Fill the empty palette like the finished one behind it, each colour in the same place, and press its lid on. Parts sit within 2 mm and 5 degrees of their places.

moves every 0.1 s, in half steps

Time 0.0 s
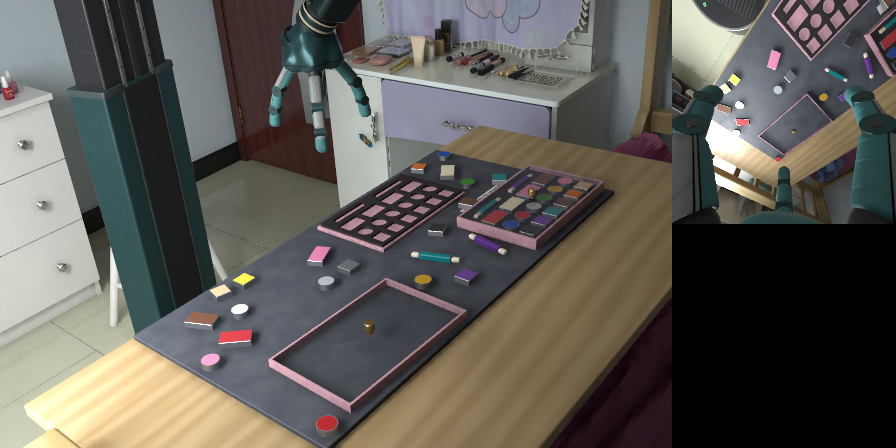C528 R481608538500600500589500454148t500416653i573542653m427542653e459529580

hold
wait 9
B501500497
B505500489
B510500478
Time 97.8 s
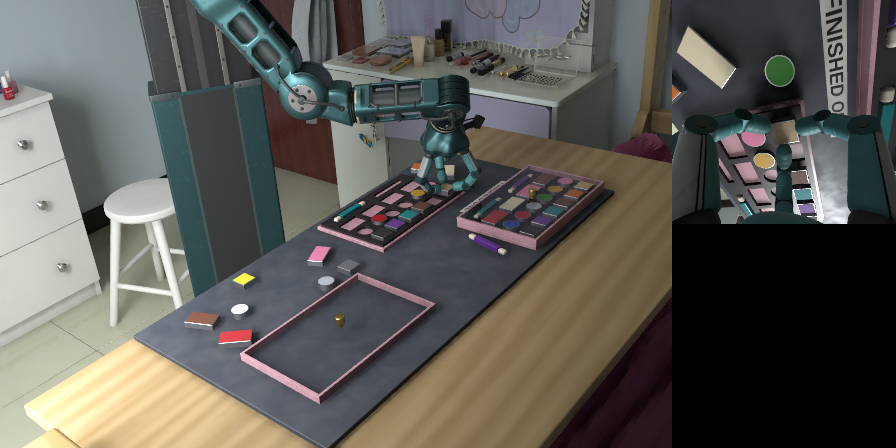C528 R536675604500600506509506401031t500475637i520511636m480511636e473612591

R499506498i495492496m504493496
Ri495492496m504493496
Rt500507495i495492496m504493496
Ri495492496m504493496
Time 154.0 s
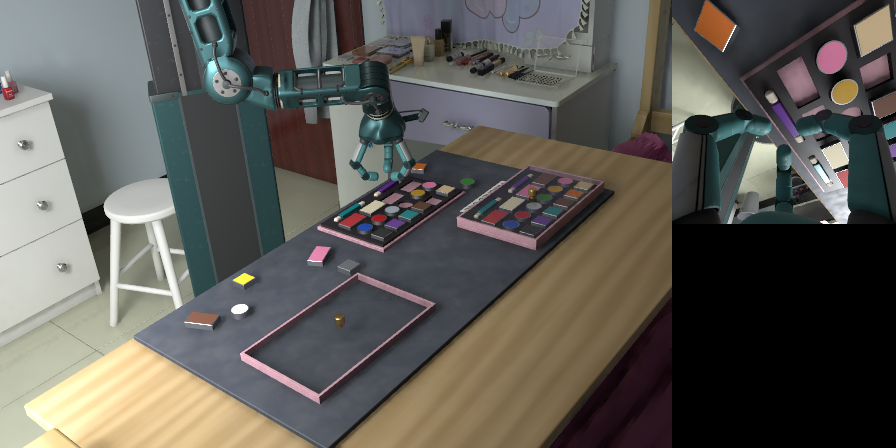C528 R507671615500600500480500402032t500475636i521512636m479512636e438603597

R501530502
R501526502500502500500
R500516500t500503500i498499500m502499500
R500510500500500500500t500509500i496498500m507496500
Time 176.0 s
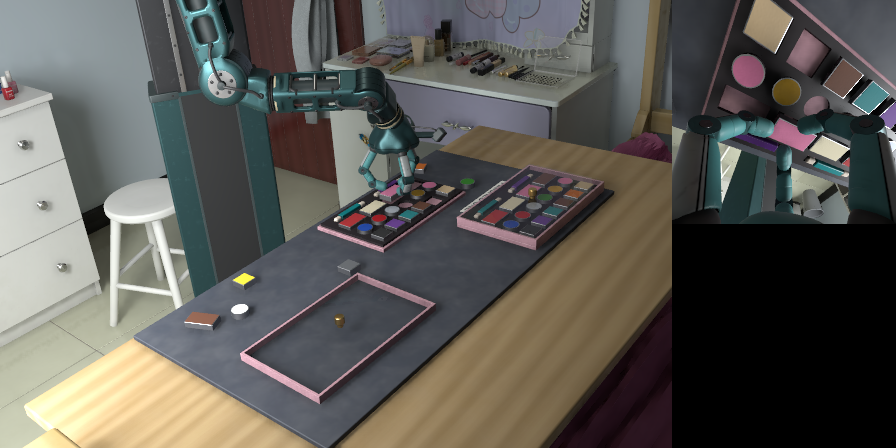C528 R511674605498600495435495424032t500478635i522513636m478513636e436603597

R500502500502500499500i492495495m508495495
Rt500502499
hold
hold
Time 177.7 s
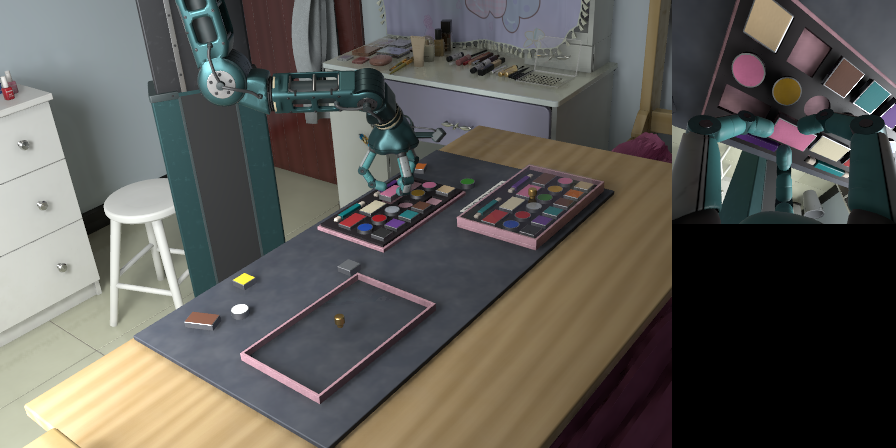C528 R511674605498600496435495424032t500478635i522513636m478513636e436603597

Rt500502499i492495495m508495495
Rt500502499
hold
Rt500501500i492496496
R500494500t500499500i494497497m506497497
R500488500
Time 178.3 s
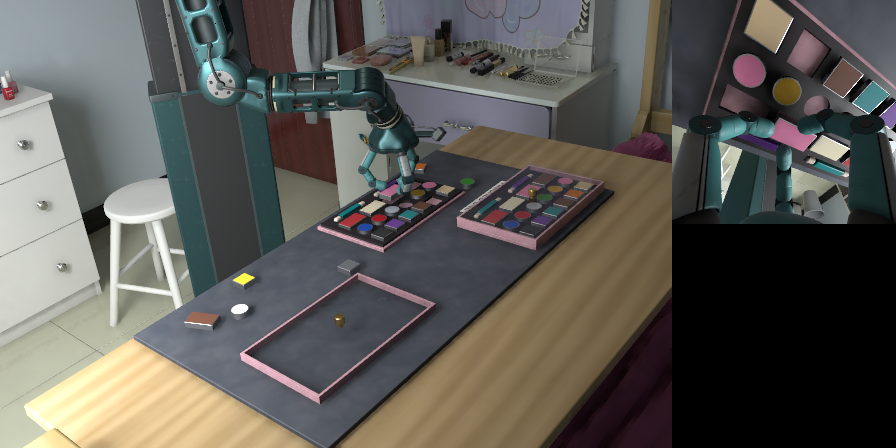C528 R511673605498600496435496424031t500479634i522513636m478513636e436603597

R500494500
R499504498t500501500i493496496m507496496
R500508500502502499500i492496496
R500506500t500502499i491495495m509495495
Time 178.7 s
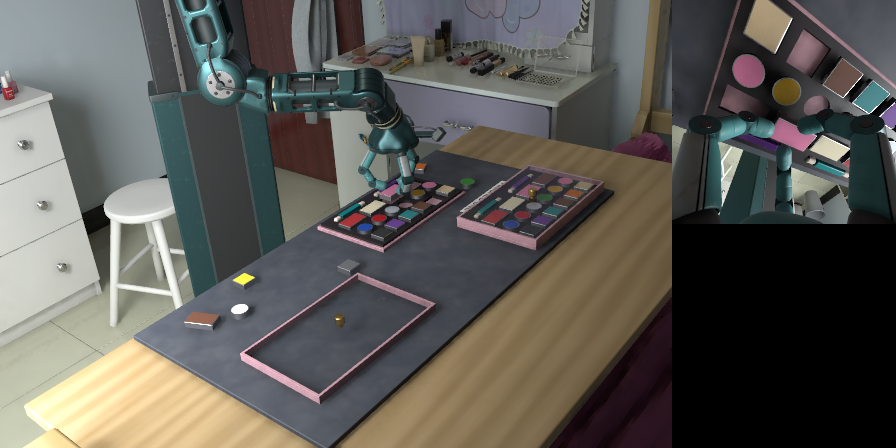C528 R511673605499600496435496424031t500479634i522513636m478513636e436603597

R500502500500500500500
Rt500499500i494497497m506497497
R500500500
hold
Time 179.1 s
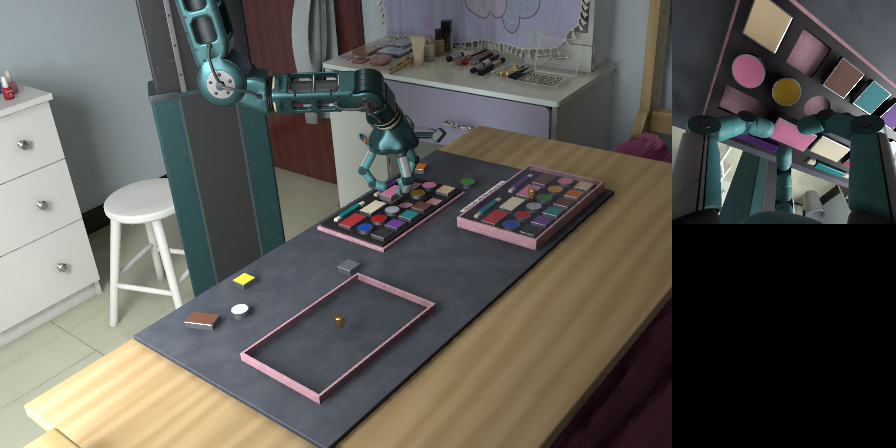C528 R511674605499600496435496424032t500478634i522513636m478513636e436603597

R500498500t500501500i493496496m507496496
Ri492496495m508496495
R500500500t500502499i491495495m509495495
hold
hold
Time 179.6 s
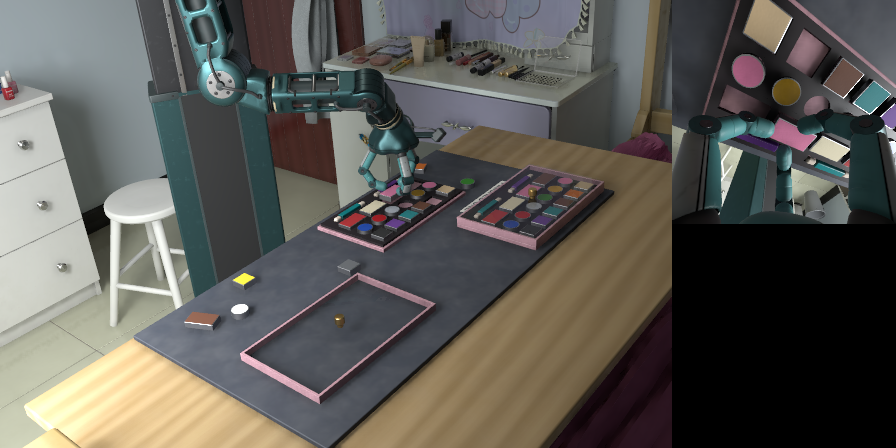C528 R511674605499600496435496424031t500479634i522513636m478513636e436603597

Rt500499501i494497497m506497497
hold
Rt500499500
R500502500t500501499i493496496m507496496
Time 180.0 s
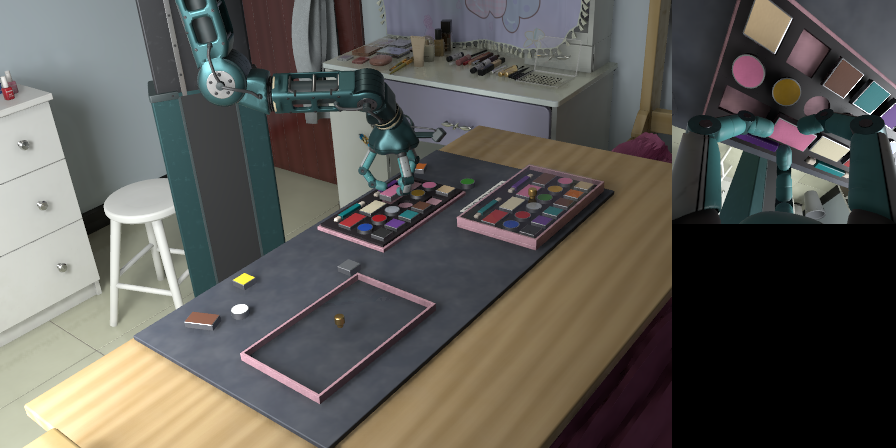C528 R511674605499600496435496424032t500478634i522513636m478513636e436603597

Ri492495495m508495495
Rt500502499
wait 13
R500494500
R500488500502500499500
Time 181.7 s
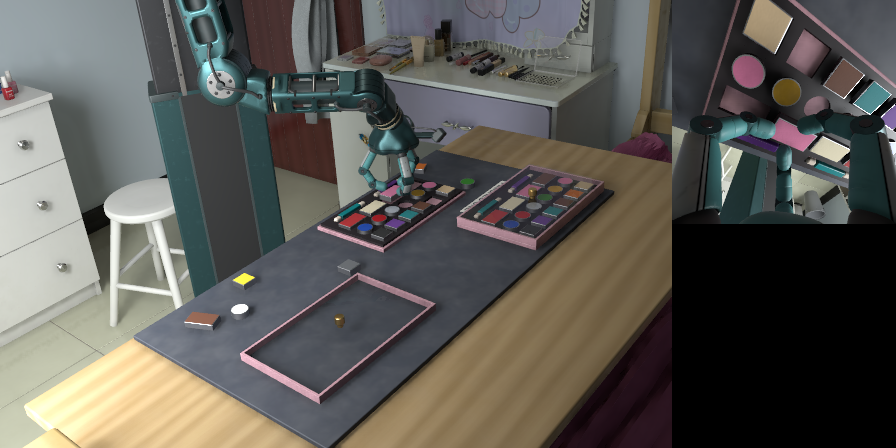C528 R511674605499600496435496424030t500480633i522513636m478513636e436603597

R500494500
R499506498
R500508500
R500504500
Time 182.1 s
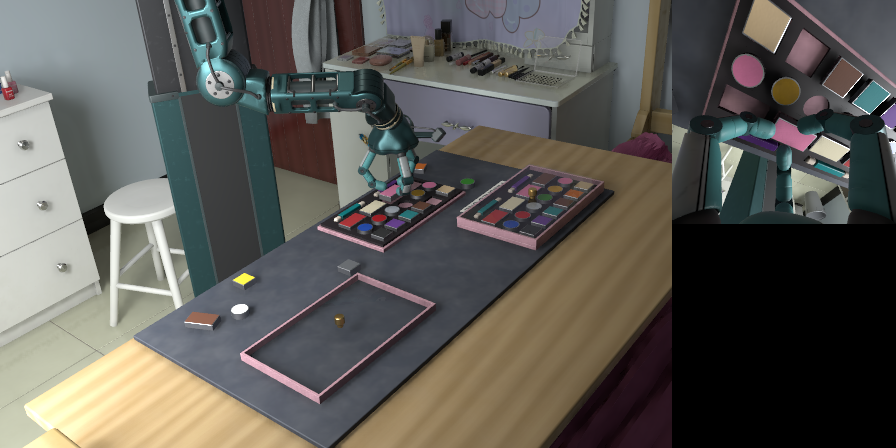C528 R511673605499600497435497424030t500480633i522513636m478513636e435603597

R500502500
hold
hold
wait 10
R498500501
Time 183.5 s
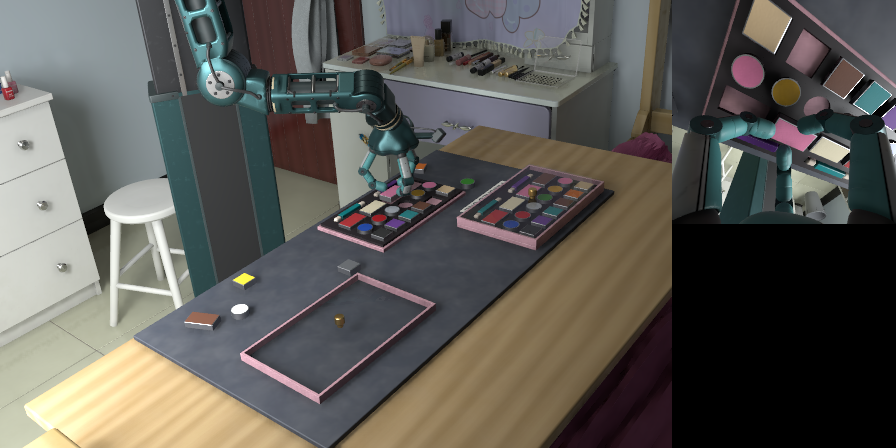C528 R511674605499600497435497424030t500480633i522513636m478513636e435603597

R498502501
R500506500
R500508500
hold
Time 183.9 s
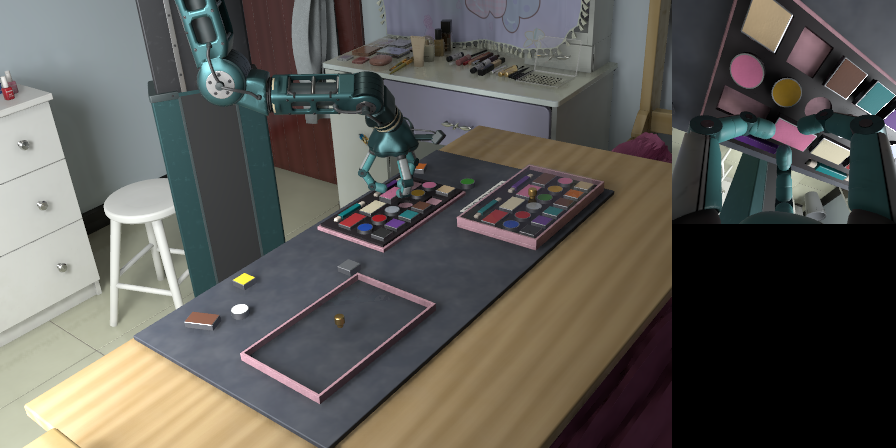C528 R511675605499600497435497424030t500480633i522513636m478513636e435603597

hold
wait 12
R500502500
R500502500500498500500t500498501i493496496m507496496
R500502500t500494502i499499498m501499498
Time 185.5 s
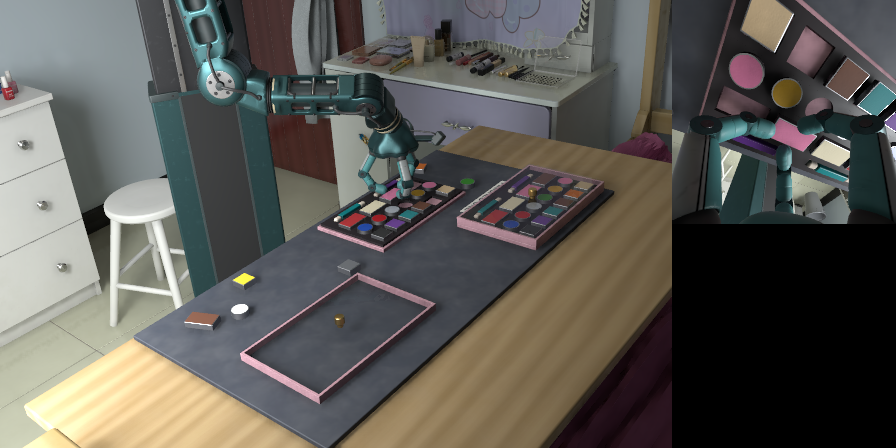C528 R511675605499600497435497424031t500480633i522513636m478513636e436603597

Rt500492503i502501500m497501500
Rt500493502i503502500m497502500
Rm497502501
hold
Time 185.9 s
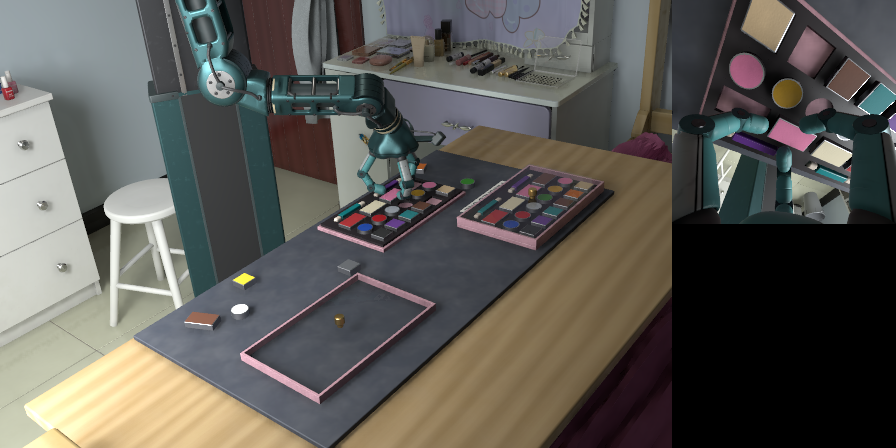C528 R511675605499600497435497424041t500471636i525514636m475514636e436603597

R500498500
R500490500
R498484497t500498500i502501500m498501500
R488480489500502500500t500497500i503502500
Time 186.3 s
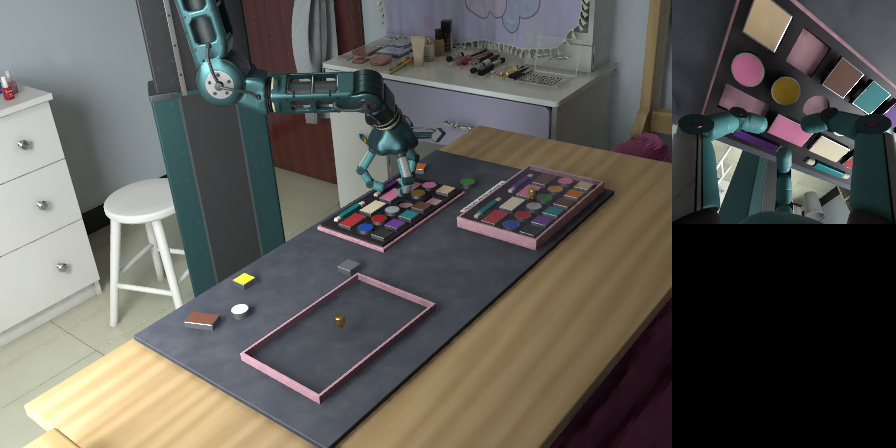C528 R511673605499600497435497424043t500470636i526515636m474515637e435603597

R476480475500506500500i502501500m498501500
R461482454500514500500
R445486433500522500500
R432488420500528500500
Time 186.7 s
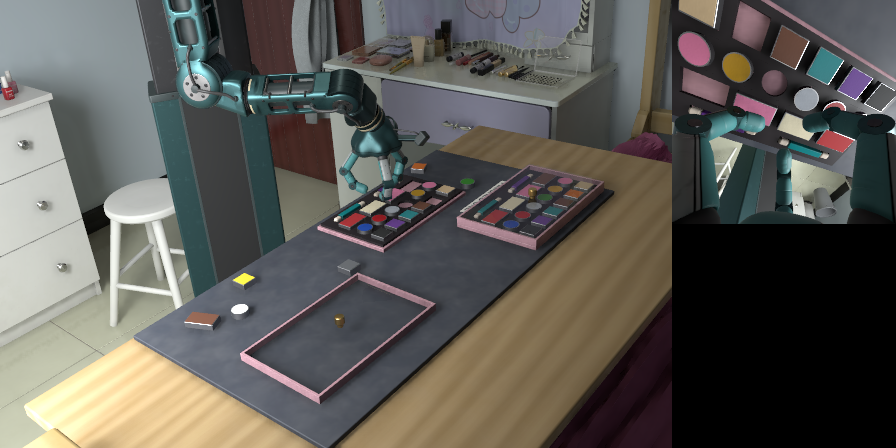C528 R503670595499600497428498431047t500468636i527516636m473516637e426604597

R426490415500532500500
R423492411500534500500
R422494410500536500500
R424496409497536499500
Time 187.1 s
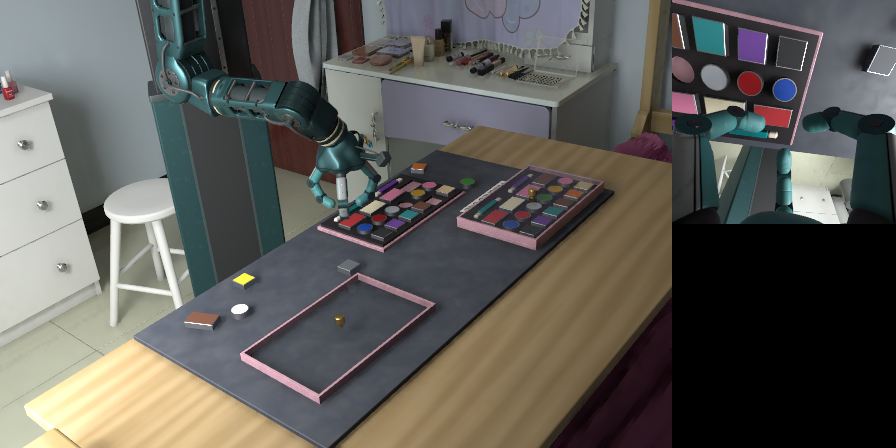C528 R484667574500600499411499454047t500468636i527516636m473516637e416603605

R425498410498536501500
R424498409498536501500
R422500410498536501500
R422502410498536501500
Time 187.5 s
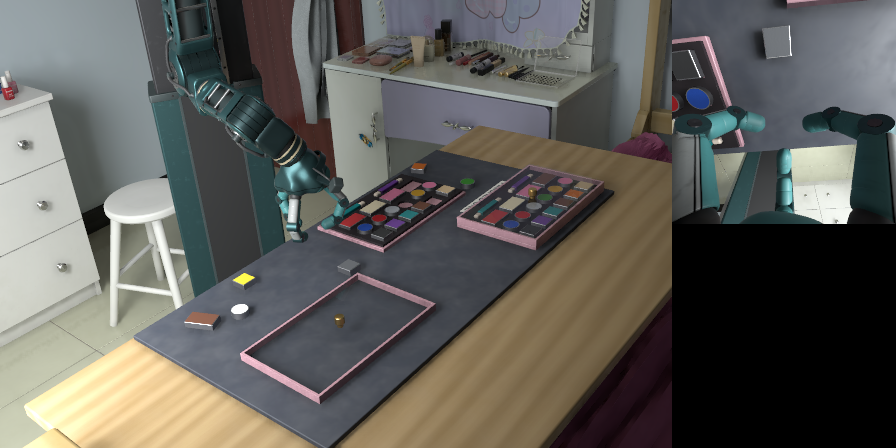C528 R467667555500600499402500480047t500468636i527516636m473516637e419602611

R423502407499534503500
R423502407501534502500
R423502407500534500500
R423504407498534501500
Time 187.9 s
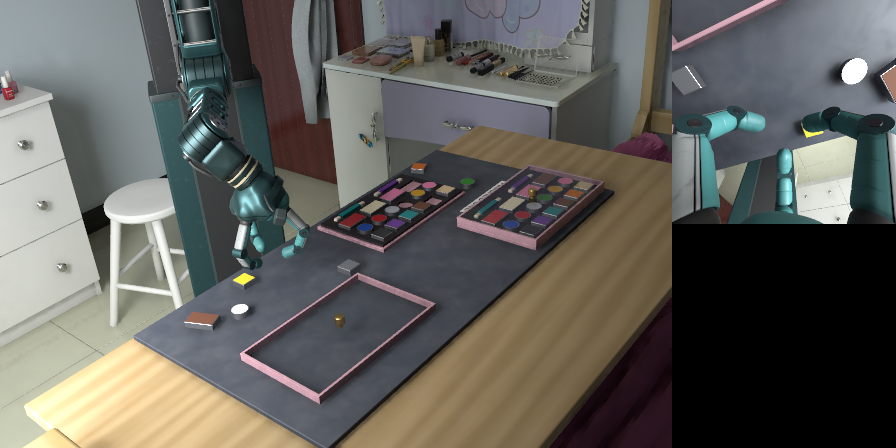C528 R450667535501600500400501506047t500468636i527516636m473516637e426604603

R424506409499532503500
R425508410499530503500
R429508417501526502500
R440510429501518502500
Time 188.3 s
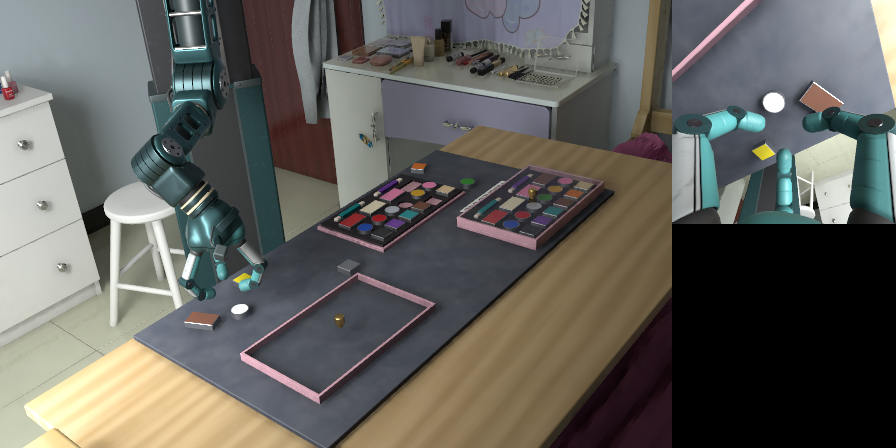C528 R434669516501600501404500527047t500468636i527516636m473516637e426603587

R451512443498510501500
R469514463498506501500
R481512479
R492506491
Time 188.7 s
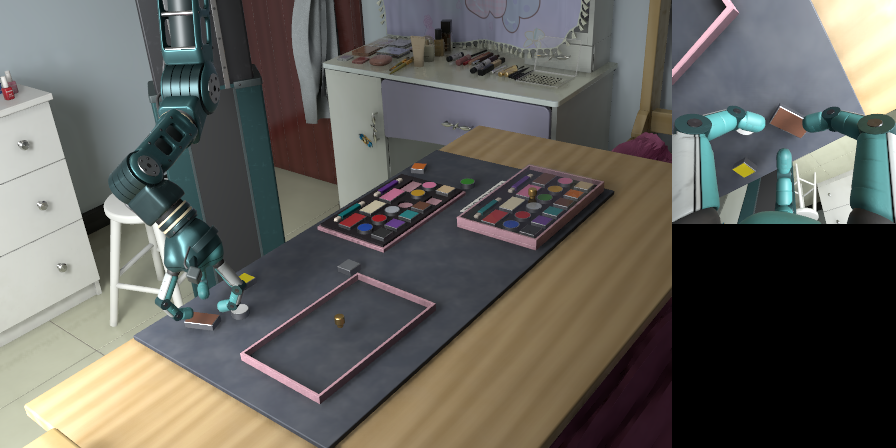C528 R428672509500600501405500531047t500468636i527516636m473516637e423601578

hold
hold
hold
hold
R500514500
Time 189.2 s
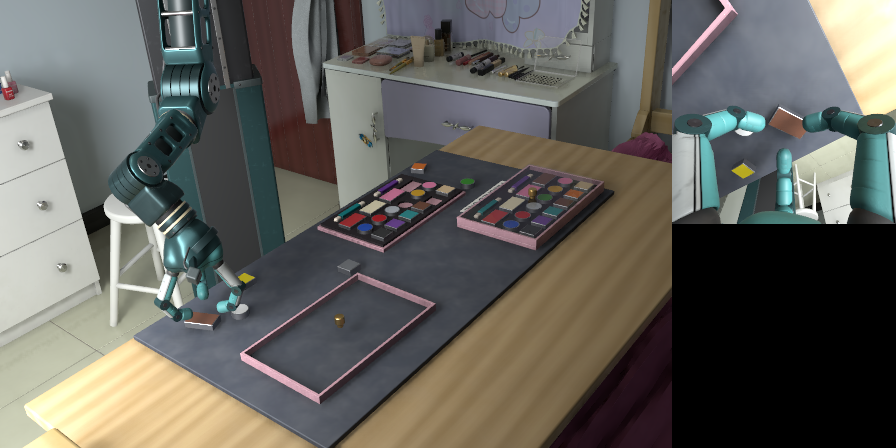C528 R427672509500600500405500531047t500468636i527516636m473516637e423601578

R500528500t500502500i498499500m503498500
R500526500t500508500i493496500m505497500
R499518498t500510500i492495500
R500510500t500505500i496498500m505497500
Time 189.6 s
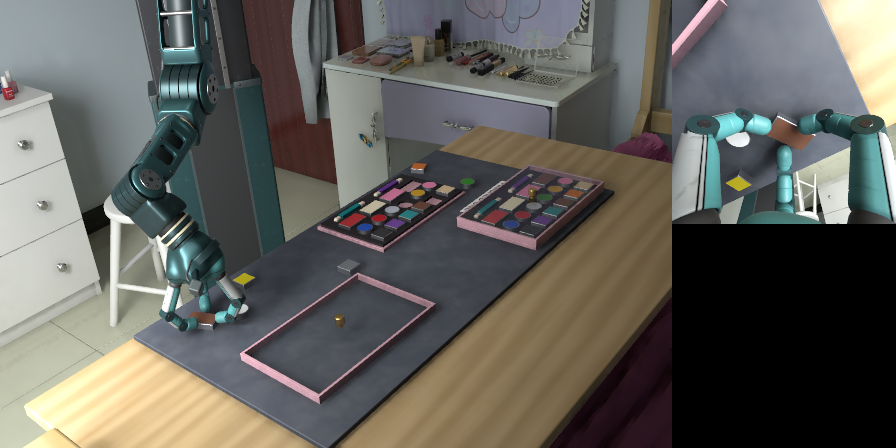C528 R427677509500600500405500531035t500475636i522513636m477513637e423601576

Rt500503500i496498500m505497500
Rt500498500i498499499m502499499
Rt500500498i495497497m505497496
Rt500503497i491495494m508495494
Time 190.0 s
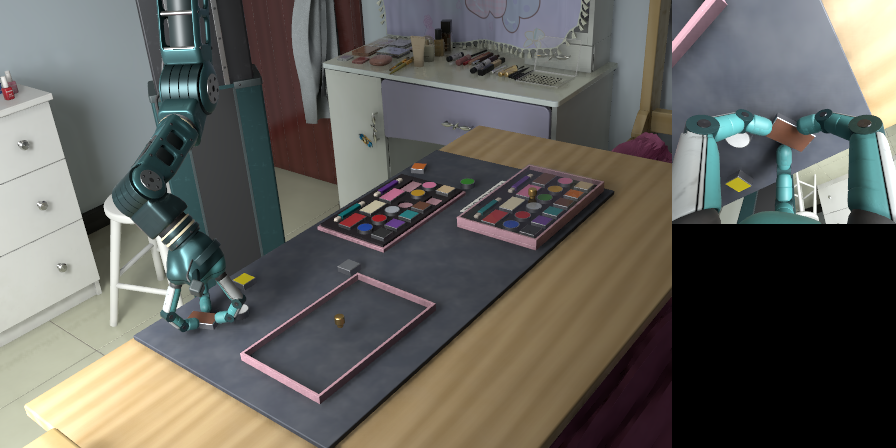C528 R428678509500600500405500531033t500477635i521512637m478513637e423601576

Rt500504497i490494494m509495494
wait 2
Rt500503499
hold
R503488505
R511472514500498500500
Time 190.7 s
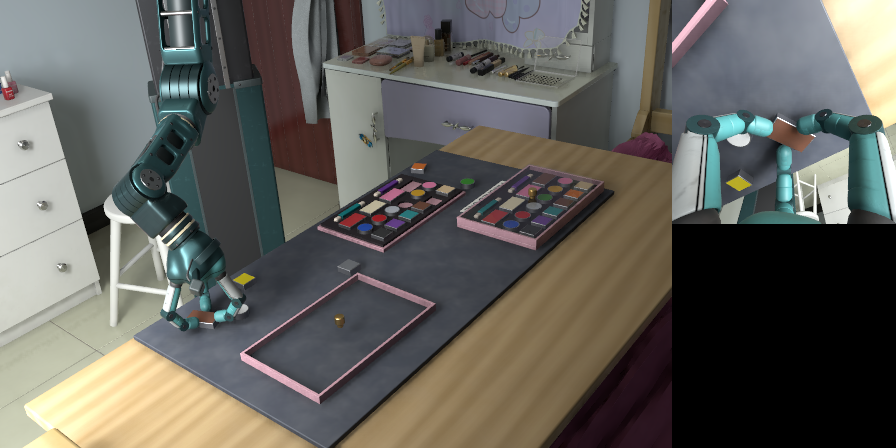C528 R428677509500600500405500531032t500477635i521512637m478513637e423601577

R529462534500492500500
R549460557500484500500
R565464575500478500500
R576470587500472500500t500503498
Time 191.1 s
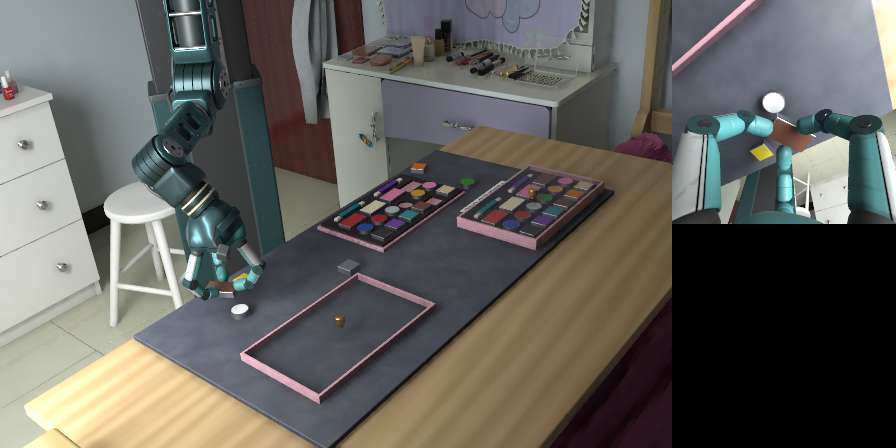C528 R438668521500600500402500520032t500477635i521512637m478513637e426603590

R578478590500470500500
R578484590502468499500
R578488590502468499500
R580492591502468499500
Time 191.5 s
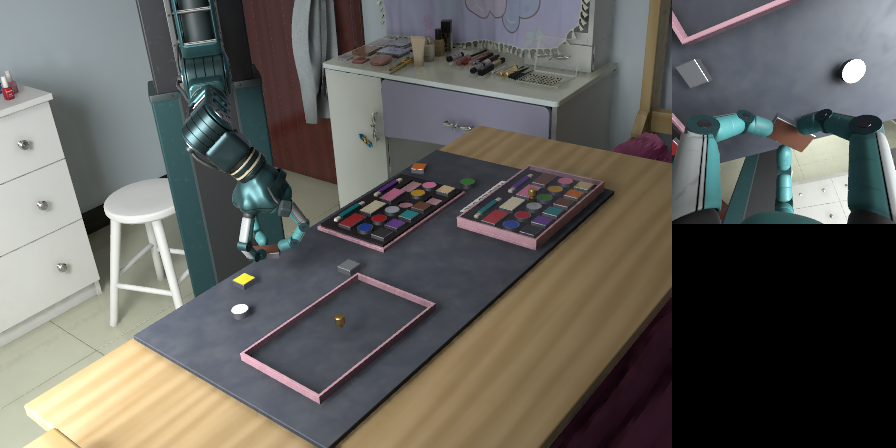C528 R455664541499600500400499496032t500477635i521512637m478513637e425603605

R580494591501468497500
R579496592501468497500
R582498592502466499500
R582500592502466499500
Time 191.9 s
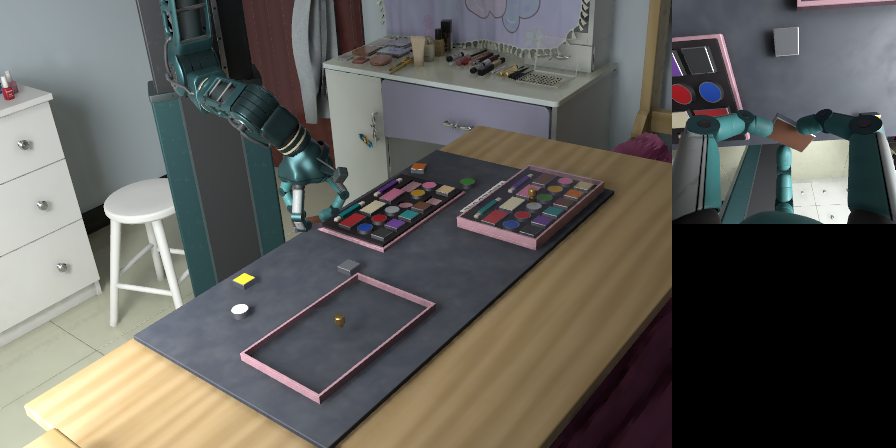C528 R473663561499600499404499471032t500477635i521512637m478513637e418602610

R580502591501468497500
R582502592502468496500
R584504593503468498500
R583508591502470499500
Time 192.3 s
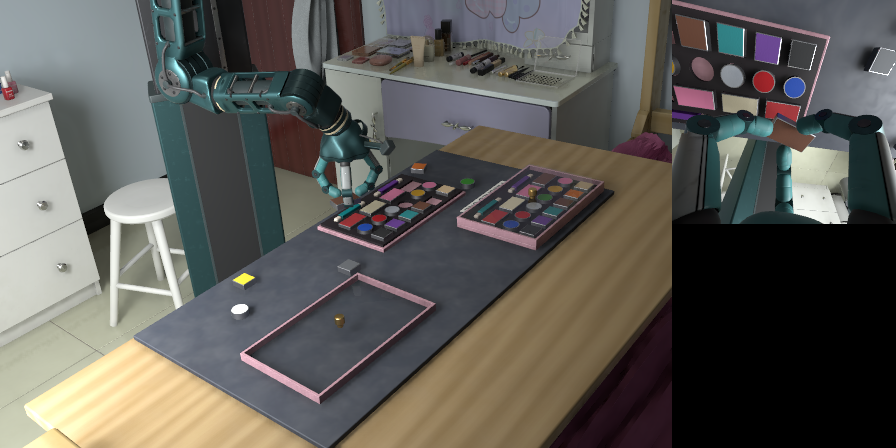C528 R490663582499600499414499449032t500477635i521512637m478513637e417603602

R583510591502470499500
R583512591502470499500
R582516590502474499500
R578518587502478499500
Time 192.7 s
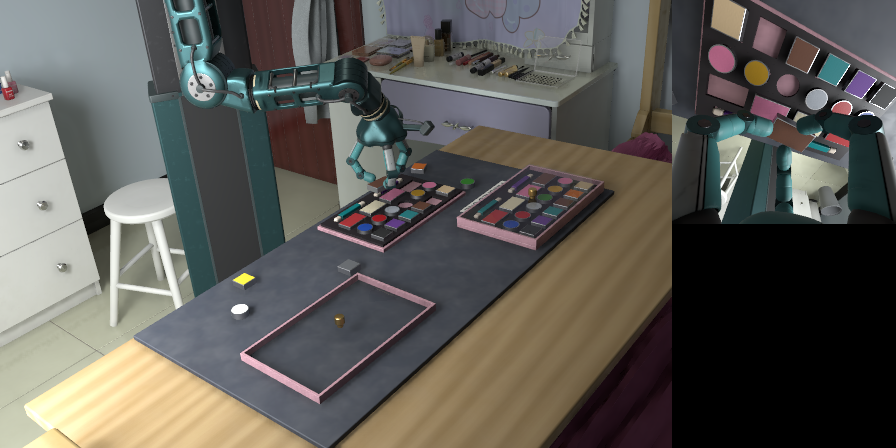C528 R508666602499600499428499431032t500477635i521512637m478513637e430604597

R569522577503482498500
R556524561503488498500
R539526542
R522524524
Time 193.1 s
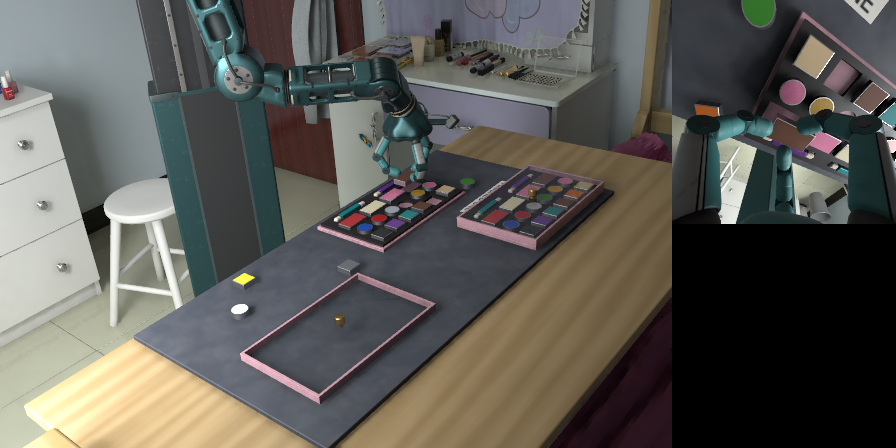C528 R520672616499600500434499424032t500477635i521512637m478513637e443602598

R511516510
R504508502
R502504499
hold
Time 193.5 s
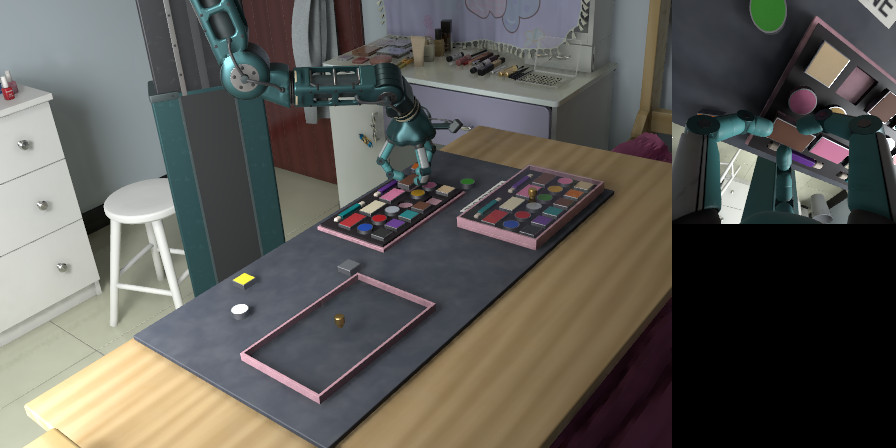C528 R521674617500600500434500425032t500477635i521512637m478513637e445602599

hold
hold
Ri490495494
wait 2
R500498500
hold
R500504500
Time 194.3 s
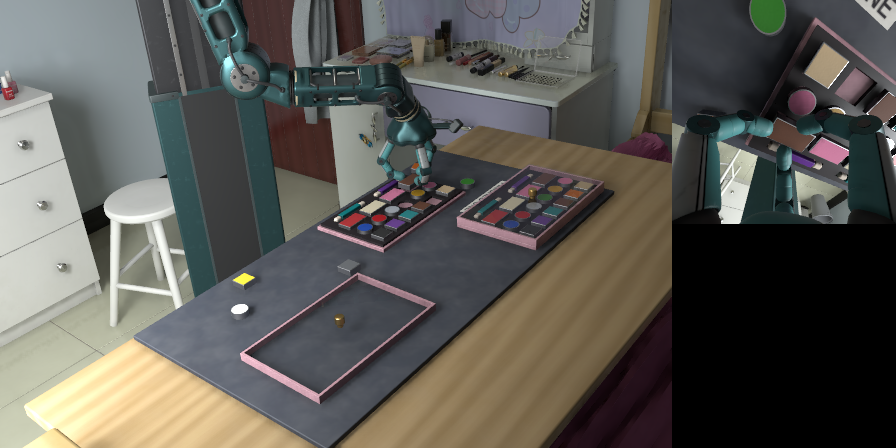C528 R521674617500600500434500425032t500477635i521512637m478513637e445602599

R500508500
hold
hold
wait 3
R500502500t500502499i495497497m505497497
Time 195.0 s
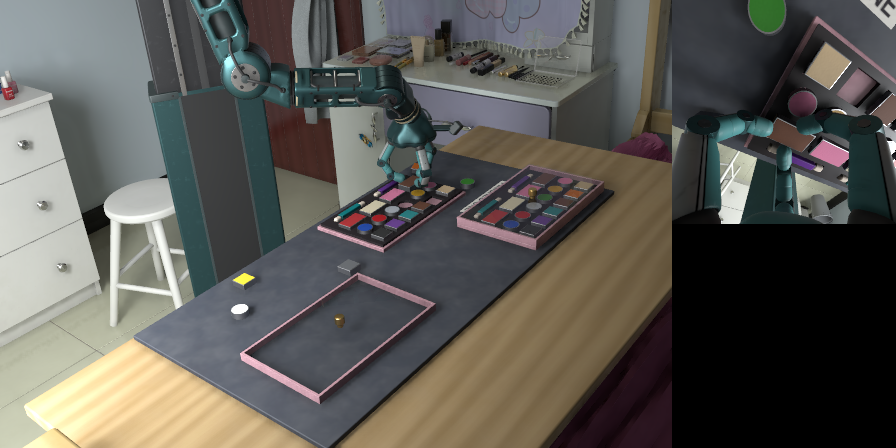C528 R521675617500600500434500425032t500477635i521512637m478513637e446602599

Rt500499500i499500500m501500500
Ri501500500m499500500
R498500501t500498500i502501500m498501500
Rt500497500i503502500m497502500
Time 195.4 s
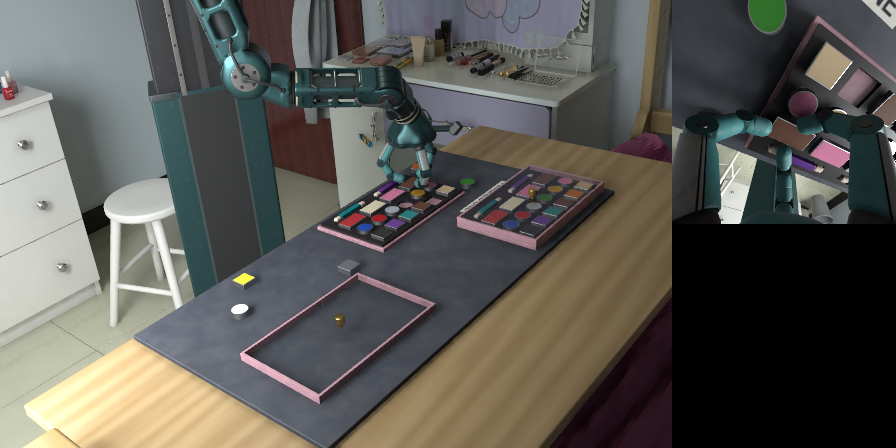C528 R521675617500600500434500425035t500476635i522513637m477514637e446602599

Rt500497501m499501500
R500500500
Rt500498501
R500492500
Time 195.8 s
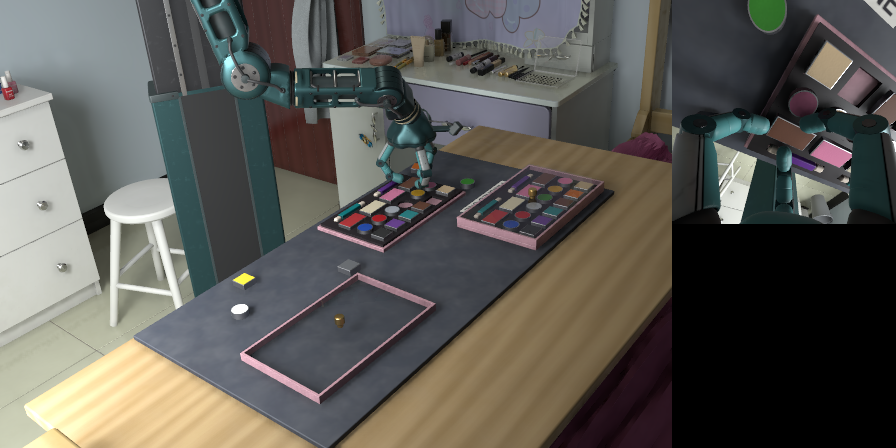C528 R521675617500600500434500425039t500473636i524514637m476514637e446602599

R501482502500498500500t500497501i501501500m499501500
R502472511500494500500t500496500i503502499m497502499
R506468527500488500500t500497500
R512472559500474500500i502501500m498501500
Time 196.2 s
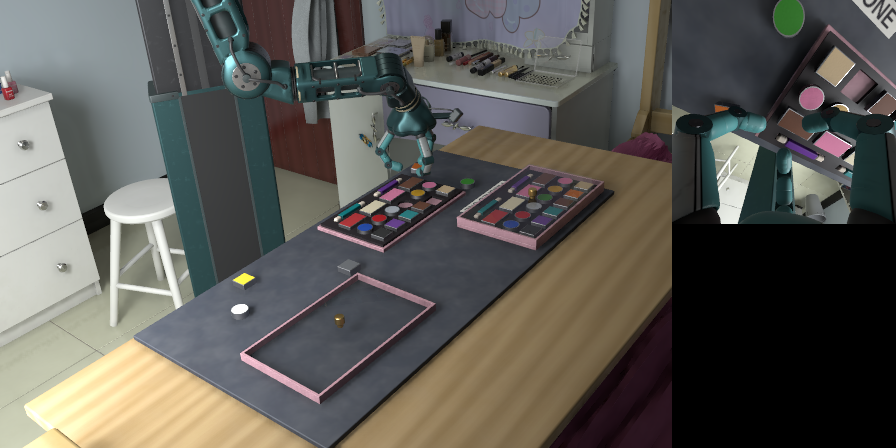C528 R522669621500600500440500420046t500469636i527516636m473516636e446602599

R517480582500460500500
R518498586500460500500
R516514576500466500500
R510522548500480500500
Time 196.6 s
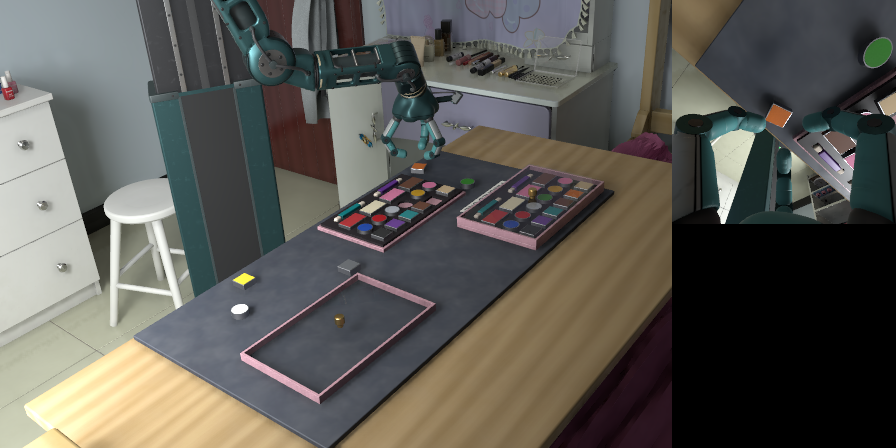C528 R526670639500600499464499407046t500469636i527516637m473516637e456598605

R504522524
R500514507503498501500
R500504500
hold
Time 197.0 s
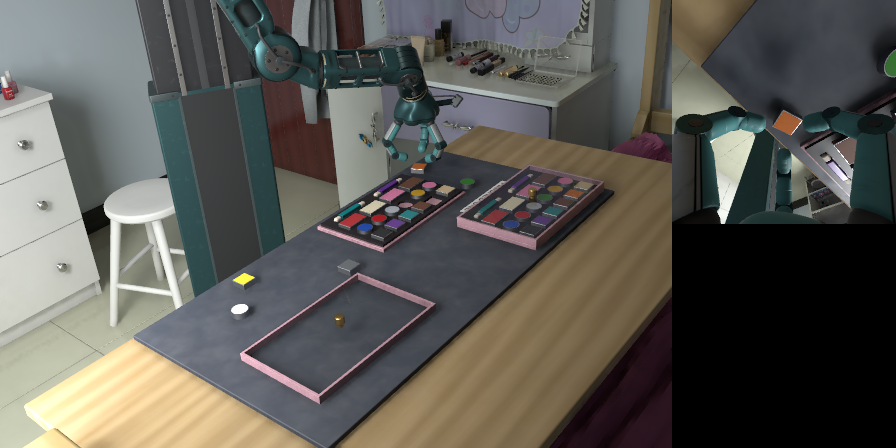C528 R526672640500600500466500406046t500469636i527516637m473516637e459597606

hold
hold
R499514498
R499528498499502498500t500501500i497498500m503498500
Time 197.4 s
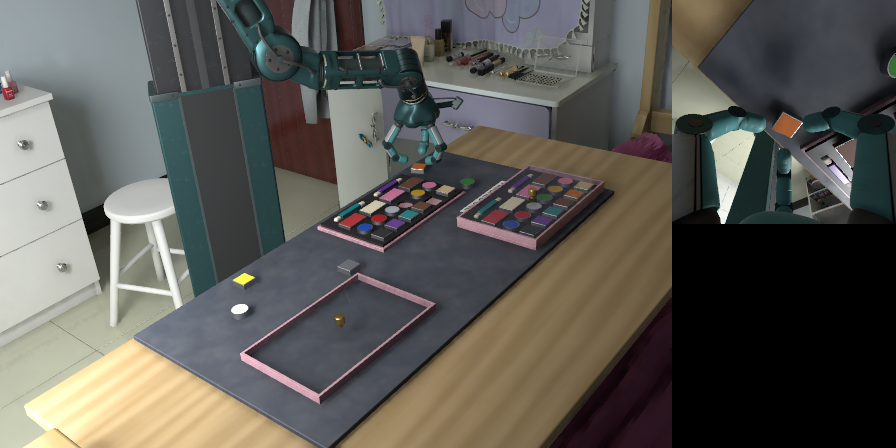C528 R526674640500600500465500406046t500469636i527516637m473516637e459597606

R499526498t500507500i493496500m505497500
R500520500t500510501i495497500
Rt500505501i495497500m505497500
Rt500503500i496498500m505497500
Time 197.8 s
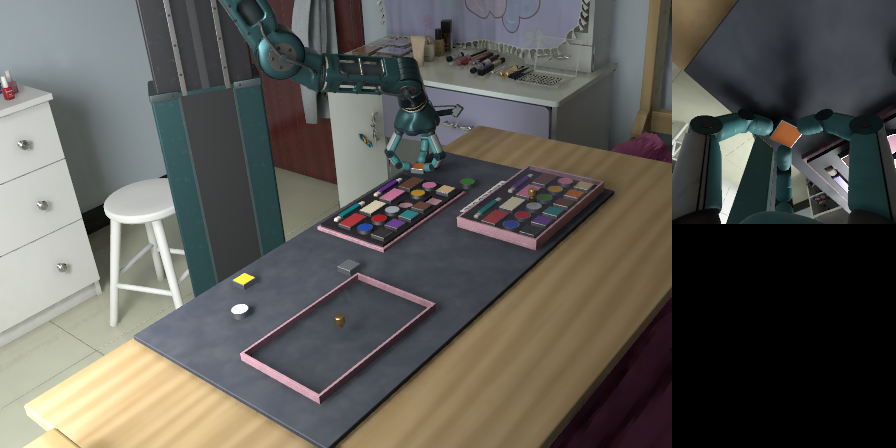C528 R526678640500600500465500406033t500477637i522512637m478513637e460596607

Rt500498499i499499499m501499499
Rt500500498i496498497m504498497
Rt500503497i492496495m507496495
Rt500505497i491495494m509495494
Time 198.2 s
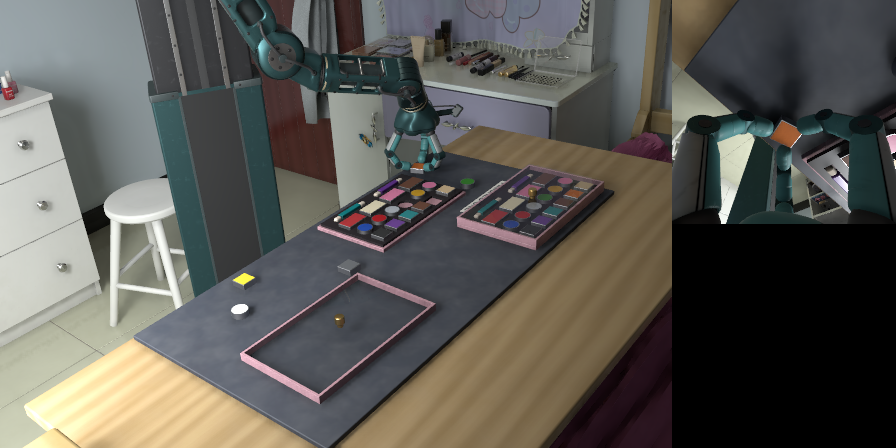C528 R526678640500600500465500406031t500479634i521512637m478513637e460596607

hold
hold
hold
hold
R500494500
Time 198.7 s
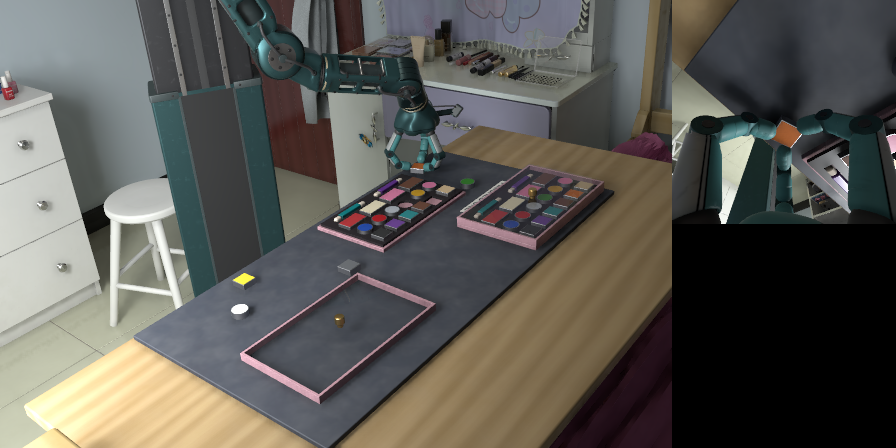C528 R526678640500600500465500406030t500481633i522512637m478513637e460596607

R500486500
R500478500
R500474500
R500478500
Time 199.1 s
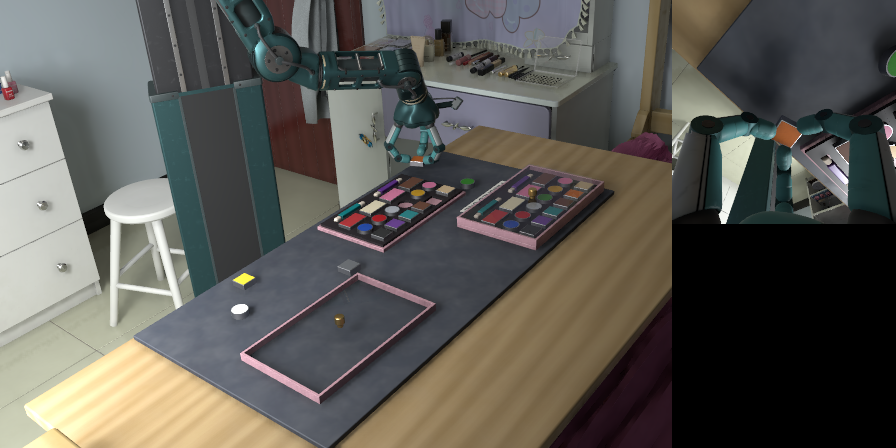C528 R526673640501600500465500406030t500481633i522512637m478513637e459597606

R500486500
R500494500
hold
hold
R501490487500502500500
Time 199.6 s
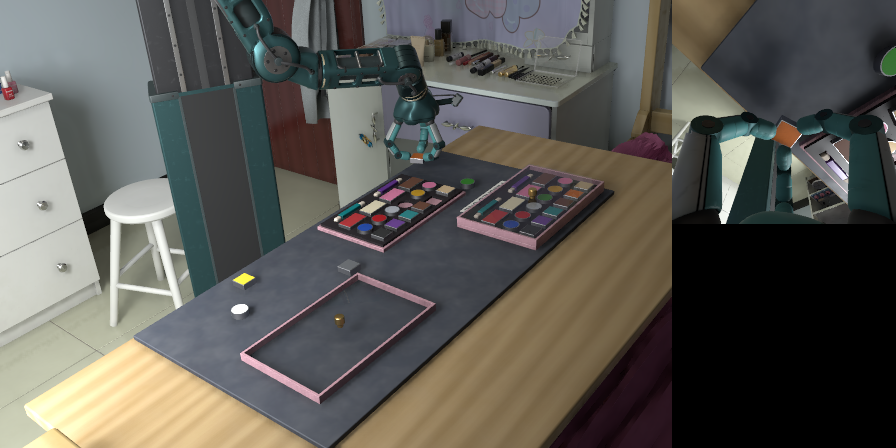C528 R526672640500600500465500406030t500481633i522512637m478513637e458597606

R502482470500506500500
R505482445500512500500
R509486422500520500500
R510492405500526500500
